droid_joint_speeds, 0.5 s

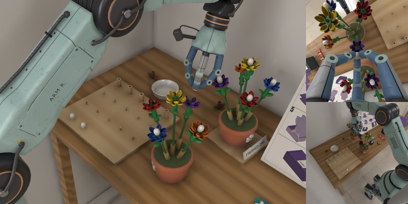R joints 4 35 62 -3 95 -33, 505 -53 1039, -37 -4 -93, 80 49 -34, 9, tips 0 -12 146, 12 6 147, -11 7 146. Torso joints 248. Base. Camera -164 -546 1658, 55 54 -64, 71 -71 2

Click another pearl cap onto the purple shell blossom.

[0.00, -0.01, 0.09, -0.01, -0.07, 0.01, 1.00, 0.000, 0.000, 0.000, 0.000, 0.000, 0.000, -0.001, -0.002, 0.000, 0.000, 0.000, 0.000, 0.000]
